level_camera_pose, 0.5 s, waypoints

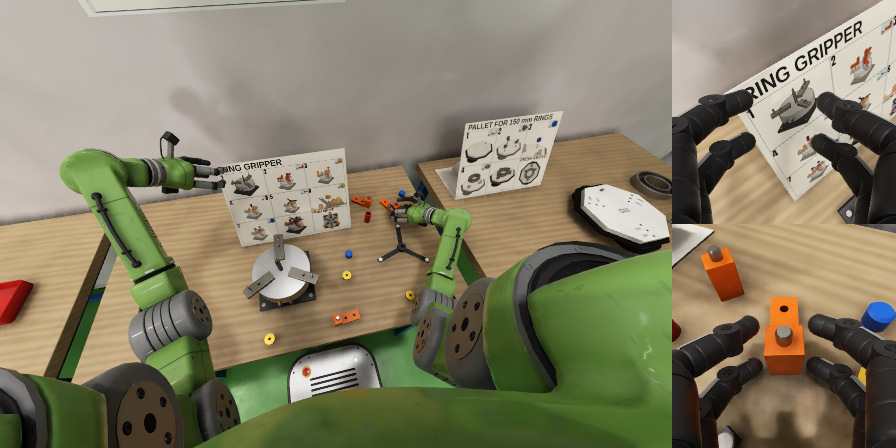R 243 712 560, -52 55 66, 79 0 62, 35, tips 18 -25 147, 18 26 147, -18 26 147, -18 -26 147. L -347 445 474, 33 65 69, 90 0 -43, 45, tips 18 31 147, 18 -31 147, -18 -31 147, -18 31 147. Base. Camera 746, 0 83 56, 100 0 0
R561678390448555566579500562035t500500500i500500500m500500500r500500500 L413611368533565569590500457045t500500500i500500500m500500500r500500500 B500500500

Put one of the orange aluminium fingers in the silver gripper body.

R561680390448555566578500562007t500523492i500468487m500468487r500532487 L413611368533565569590500457046
